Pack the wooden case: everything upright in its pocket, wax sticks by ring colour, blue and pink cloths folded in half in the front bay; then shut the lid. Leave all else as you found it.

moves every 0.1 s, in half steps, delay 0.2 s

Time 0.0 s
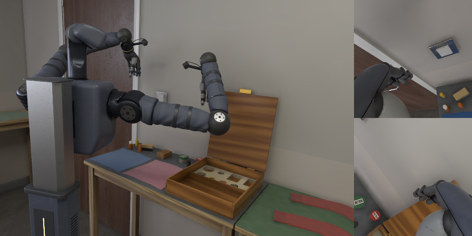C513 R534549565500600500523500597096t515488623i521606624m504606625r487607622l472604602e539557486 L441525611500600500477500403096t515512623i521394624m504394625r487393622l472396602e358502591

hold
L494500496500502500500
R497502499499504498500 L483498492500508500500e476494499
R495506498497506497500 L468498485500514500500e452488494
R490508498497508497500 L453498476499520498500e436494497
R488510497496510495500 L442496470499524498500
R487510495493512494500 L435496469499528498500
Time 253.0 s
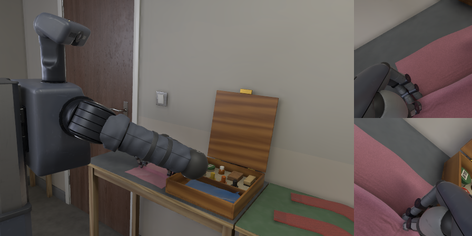C513 R498638538494600499560504580000t515540626i524550626m508552627r490542557l478542551e515581443 L460638567516597484440497420000t515458623i524444625m506445624r490458556l478458551e364573585

R500496500r499501499 L499494498
R500490500 L500486500
R500484500 L500482500i497513495r500499500
R500482500 L500482500
R500482500 L500482500
R500482500 L500482500
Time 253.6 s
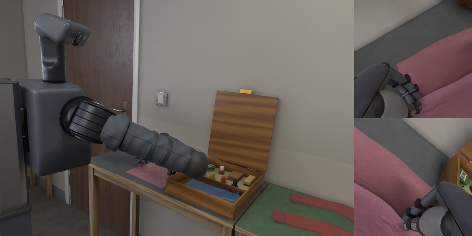C513 R498635538494600498560505580000t516540626i524550626m508553628r490543556l478542551e516580443 L460636567516597484440496420000t515458623i523444625m506445624r490457556l478458551e363572585

R502482499 L500482500
R502482499 L497482499
R500484500 L497484499
R500488500 L500488500
R500494500
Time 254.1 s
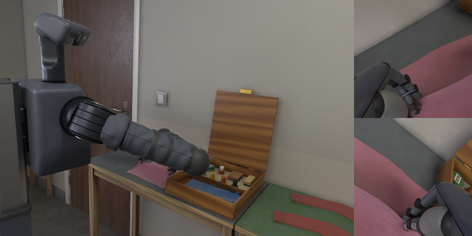C513 R498630538494600499560505580000t516540626i524550626m508553628r489543556l478542551e517578443 L460631567516597484440496420000t515458623i523444625m506445624r490457556l478458551e363570586

L500498500
hold
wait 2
R500488500 L500488500
R500474500 L500474500
R502462499 L499462498
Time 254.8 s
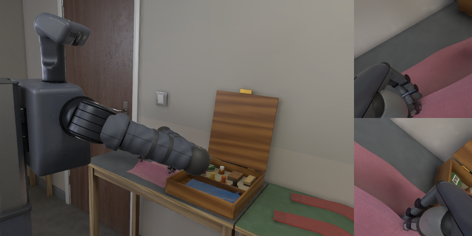C513 R498629538494600498560505580000t516540626i524550626m508553628r489543556l478542551e517578443 L460629567516597484440496420000t515458623i523444625m506445624r490457556l478458551e363569586

R500456500 L499458498
R500456500 L499454498
R500456500e508472508 L500454500
R502454499 L500456500
R500454500 L500456500
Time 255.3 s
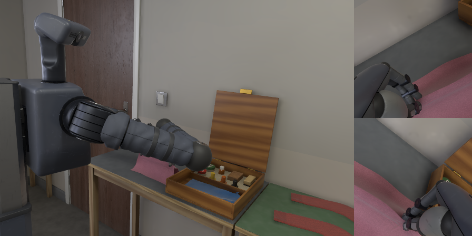C513 R498618538494600499560505580000t516540626i524550626m508553628r489543556l478542551e519572444 L460618566516597484440497420000t515459623i523444625m506445624r490457556l478458551e363564588

R500454500 L499454498
R500456500 L499454498
R500454500 L500454500
R500456500 L500456500
R502454499 L499456498
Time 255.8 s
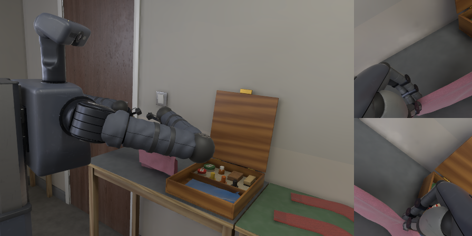C513 R498606538494600499560505580000t516540626i524550626m508553628r489543556l478542551e520567445 L460606566516597484440497420000t515459623i523444625m506445624r490457556l478458551e363559589

R504454498 L503454497
R508454494 L507454491503498501500e517470504
R513456490503498501500e509474485 L510454487
R519458483505498502500 L518458481503498501500
R525460476508498503500 L523462477505498502500
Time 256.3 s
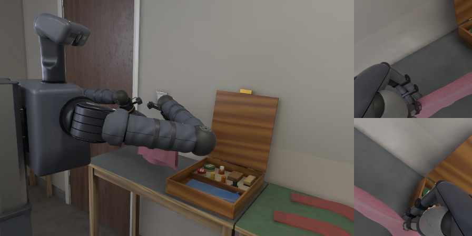C513 R500593537494600499559504580000t516540626i524550626m508553628r489543556l478542551e521561445 L461594565516598485440497420000t515459623i523444625m506445624r490457556l478458551e366552589

R530466472508498503500 L527466471505498502500
R535472470508498503500 L533470466504498500500
R540480466 L537480465
R541488463503500501500 L541486463503500501500
R542494461503500501500 L542494461
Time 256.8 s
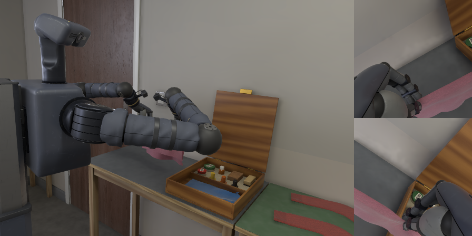C513 R507584530492599506558500582000t515540626i524550626m508553627r489543556l478542551e524558433 L468584558515598489442500419000t515458623i523444625m506445624r490457556l478458551e380547587

R542500461 L542500461
R544502460 L542502461
R542502461 L542500461
R542500461 L542500461
R542500461 L541500459
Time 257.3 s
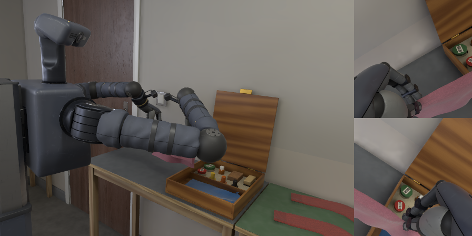C513 R519583520491599507558499582000t515540626i524550626m508553627r489543556l478542551e523558418 L479583547514598490442500419000t515458623i523444625m506445624r490457556l478458551e397545582

R544502460e493492453 L541502459
R544502460e492490456 L542502461
R541500459e491494458 L542502461
R541500459e491494463 L542500461
R542500461e490494461 L542500461
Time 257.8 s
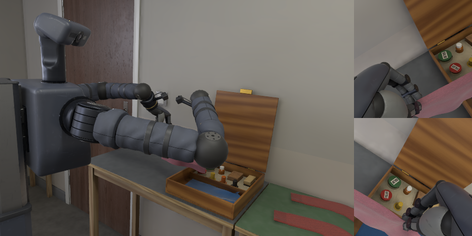C513 R531583508491599507558500582000t515540626i524550626m508553627r489543556l478542551e521557406 L491584536514598490442500419000t515458623i523444625m506445624r490457556l478458551e411544574

R542502461e490494465 L542500461
R542502461 L542500461
R542500461 L541500459
R542500461 L541502459
R542500461 L542502461
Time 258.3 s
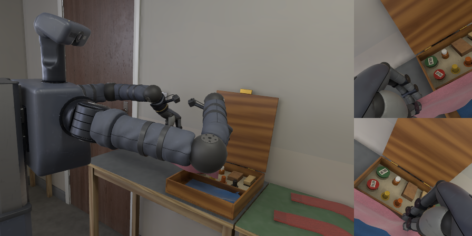C513 R542584497491599507558500582000t515540626i524550626m508553627r489543556l478542551e518555396 L503584524514598490442500419000t515458623i523444625m506445624r490457556l478458551e423544563

R539504459 L538504462e532482458
R534510462 L532508463e530484459
R520518470 L520516470e521502472
R505526476 L505526476e513514484
R496530484 L496530484e506516493
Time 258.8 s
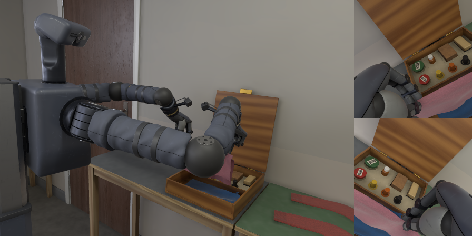C513 R553585486491599507558499582000t515540626i524550626m508553627r489543556l478542551e515554389 L513585514514598490442500419000t515458623i523444625m506445624r490457556l478458551e432542552

R493528488 L493530490e500514500
R491528489 L492528491
R493526488 L491526489
R493524490 L491526489e502520499
R492520492 L494522492e499526498
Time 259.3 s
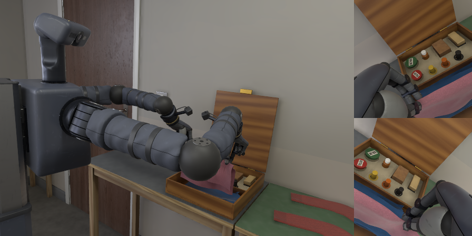C513 R552593482491599507558499582000t515540626i524550626m508553627r489543556l478542551e513554384 L512593510515598490442500419000t515458623i523444625m506445624r490457556l478458551e433546551

R496512495 L496512495
hold
hold
R498500501
hold
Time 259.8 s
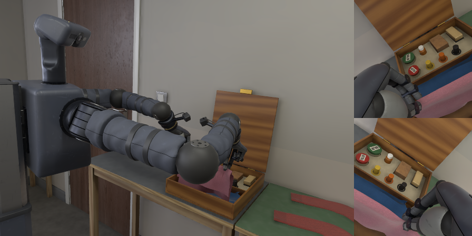C513 R551597481491599507558499582000t515540626i524550626m508553627r489543556l478542551e512555383 L511597508515598490442500419000t515458623i523444625m506445624r490457556l478458551e433549551

hold
hold
hold
hold
hold
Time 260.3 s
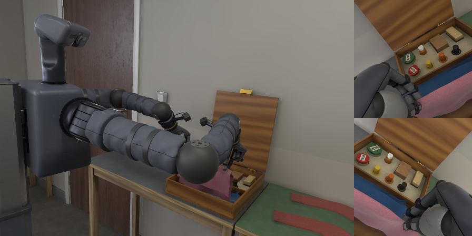C513 R550597481491599507558499582000t515540626i524550626m508553627r489543556l478542551e512555383 L511597508515598490442500419000t515458623i523444625m506445624r490457556l478458551e433549551

hold
hold
hold
hold
hold
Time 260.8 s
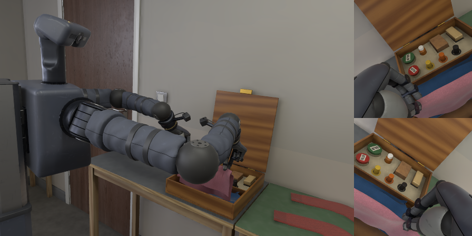C513 R550597481491599507558499582000t515540626i524550626m508553627r489543556l478542551e512555383 L511597508515598490442500419000t515458623i523444625m506445624r490457556l478458551e433549551

hold
hold
hold
hold
hold
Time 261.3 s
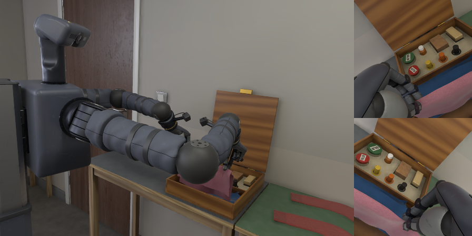C513 R550597481491599507558499582000t515540626i524550626m508553627r489543556l478542551e512555383 L511597508515598490442500419000t515458623i523444625m506445624r490457556l478458551e433549551

hold
hold
hold
R496502495 L496502495
R494506492 L494506492
R493508488 L491508489
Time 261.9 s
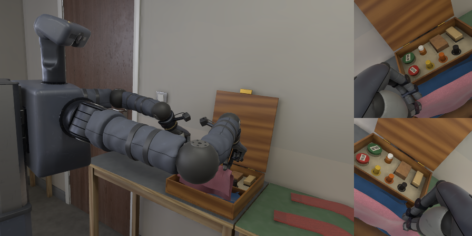C513 R550597480491599507558499582000t515540626i524550626m508553627r489543556l478542551e511555382 L511597508515598490442500419000t515458623i523444625m506445624r490457556l478458551e433549551

R490508487 L490510487
R490508487 L491510489
R491510489 L491508489
R491510489 L491508489
R493508488 L491510489
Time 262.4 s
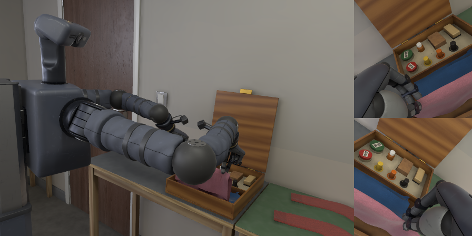C513 R548600477491599507558499582000t515540626i524550626m508553627r489543556l478542551e509553379 L508600504515598490442500419000t515458623i523444625m506445624r490457556l478458551e433550550

R493508490 L492510491
R492510492 L494510492
R496512495 L496512495
R499514498 L497512499
R502512504 L502512504
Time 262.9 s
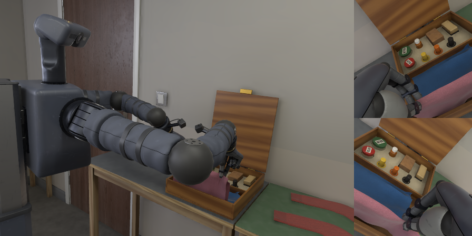C513 R546602475491599507558499582000t515540626i524550626m508553627r489543556l478542551e508552377 L507603502515598490442500419000t515458623i523444625m506445624r490457556l478458551e434552549

R502510506 L505512507
R505510507 L506510508
R506510508 L504510509
R507510510 L504510509
R507510510 L507510510
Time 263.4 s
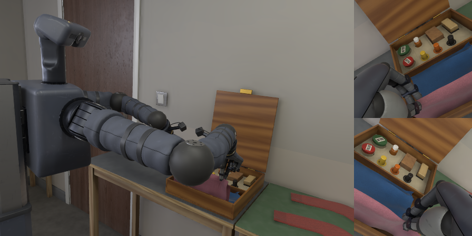C513 R547606476491599507558499582000t515540626i524550626m508553627r489543556l478542551e509554378 L508606503515598490442500419000t515458623i523444625m506445624r490457556l478458551e433553549

R507510510e507500510 L507508510
R506508508 L506508508e498510501
R505508507 L503510507
R502512504 L502514504
R500512500 L500512500
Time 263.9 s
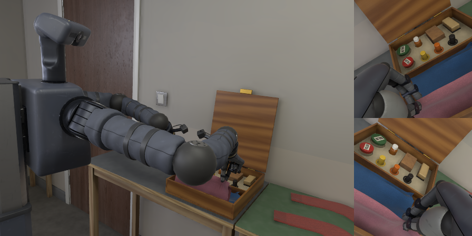C513 R549608478491599507558500582000t515540626i524550626m508553627r489543556l478542551e510555381 L509609506514598490442500419000t515458623i523444625m506445624r490457556l478458551e433555550

R497512497 L498512496e497522499
R497512497 L497512497e498528496
R497512497 L497512497e496524500
R500512500 L500512500
R501514502 L501514502
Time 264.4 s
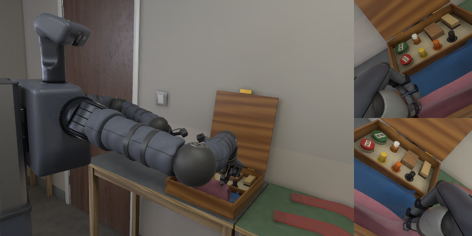C513 R549612478491599507558499582000t515540626i524550626m508553627r489543556l478542551e510555381 L509612505515598490442500419000t515458623i523444625m506445624r490457556l478458551e432560549

R505516507 L503514507
R507514510 L507514510
R507514512 L508514514
R508514514 L508514514
R508514514 L508514514
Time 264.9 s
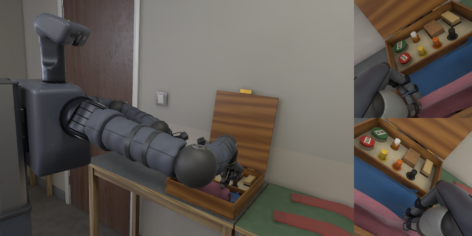C513 R550616480491599507558500582000t515540626i524550626m508553627r489543556l478542551e511557383 L511616507515598490442500419000t515458623i523444625m506445624r490457556l478458551e432562550

R510514513 L507514512
R510514513 L507514512
R510512513 L510514513
R508514514 L511514515
R507514512 L508514514
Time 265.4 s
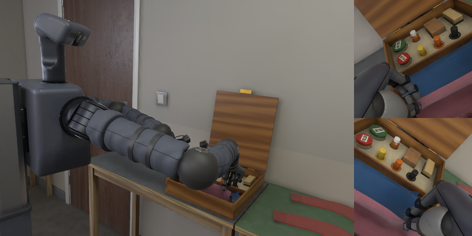C513 R553620484491599507558499582000t515540626i524550626m508553627r489543556l478542551e513560387 L513620511514598490442500419000t515458623i523444625m506445624r490457556l478458551e431564550

R507512512 L507512512
R507510510 L507510510
R505506507 L505506507
R501502502 L501502502
hold
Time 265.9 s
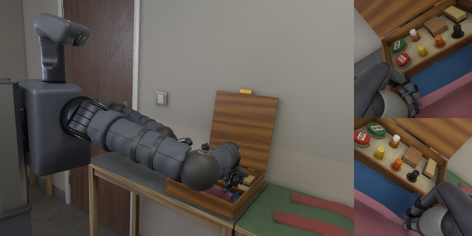C513 R555623487491599507558500582000t515540626i524550626m508553627r489543556l478542551e515563390 L515623514515598490442500419000t515458623i523444625m506445624r490457556l478458551e431565550

hold
hold
R496492495 L496494495
R493486490 L492486491
R490482487 L490480487
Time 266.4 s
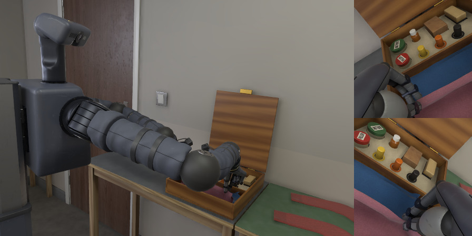C513 R554623486491599507558499582000t515540626i524550626m508553627r489543556l478542551e514562390 L515623513515598490442500419000t515458623i523444625m506445624r490457556l478458551e431565550

R490480487 L490480487
R490480487 L490480487
R490480487 L490480487
R490480487 L489480485
R490480487 L489480485
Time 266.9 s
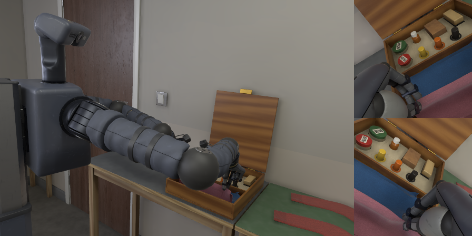C513 R552617483491599507558499582000t515540626i524550626m508553627r489543556l478542551e513559385 L512618510515598490442500419000t515458623i523444625m506445624r490457556l478458551e432562550

R489480485 L490480487
R489480485 L490480487e500498500
R490478487 L490480487
R493478488 L493480488
R493480490 L493480490
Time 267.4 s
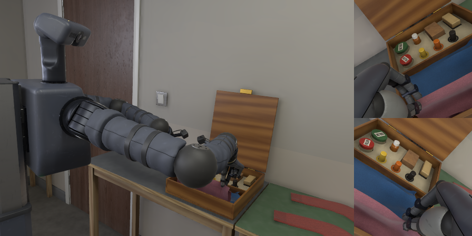C513 R549612479491599507558499582000t515540626i524550626m508553627r489543556l478542551e510556381 L509612506515598490442500419000t515458623i523444625m506445624r490457556l478458551e432561550

R494480492 L492480491
R495480493 L494480492
R495480493 L496480495
R495480493 L496480495
R496478495 L496480495
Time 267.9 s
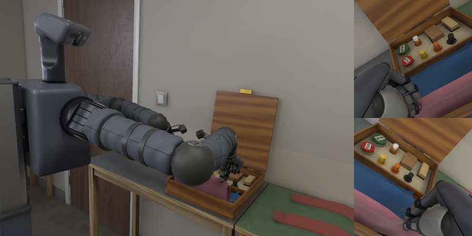C513 R548606476491599507558499582000t515540626i524550626m508553627r489543556l478542551e509553378 L508607504515598490442500419000t515458623i523444625m506445624r490457556l478458551e433558549

R496478495 L495480493
R495480493 L495478493
R495480493 L496478495
R496480495 L496480495
R496480495 L495482493
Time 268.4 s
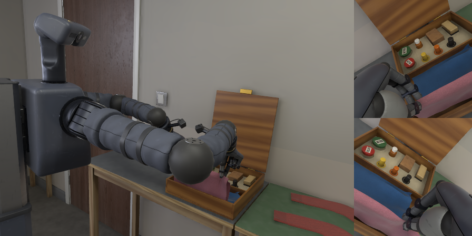C513 R546601475491599507558499582000t515540626i524550626m508553627r489543556l478542551e508552377 L507601502515598490442500419000t515458623i523444625m506445624r490457556l478458551e433555549

R496482495 L496484495e502484499
L497490497e502484499
hold
hold
R500498500
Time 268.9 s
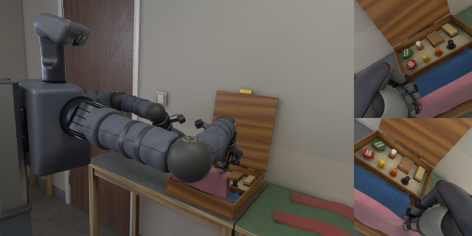C513 R546597474491599507558499582000t515540626i524550626m508553627r489543556l478542551e507551376 L506598501515598490442500419000t515458623i523444625m506445624r490457556l478458551e434552549

hold
hold
hold
hold
hold
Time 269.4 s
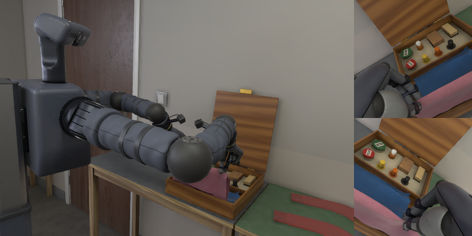C513 R546597474491599507558499582000t515540626i524550626m508553627r489543556l478542551e507551376 L506598501515598490442500419000t515458623i523444625m506445624r490457556l478458551e434552549

hold
hold
hold
R500508500 L500506500
R501516502 L501514502
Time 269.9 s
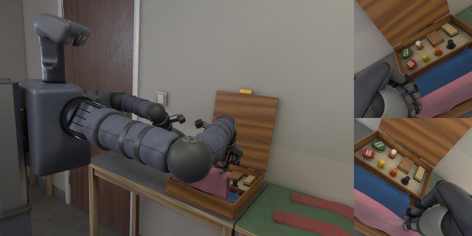C513 R546597474491599507558499582000t515540626i524550626m508553627r489543556l478542551e507551376 L506598501515598490442500419000t515458623i523444625m506445624r490457556l478458551e434552549

R502520506 L502520504
R506520508 L506520508
R511518517 L512518519
R517516525 L518516527
R519516529 L520516531
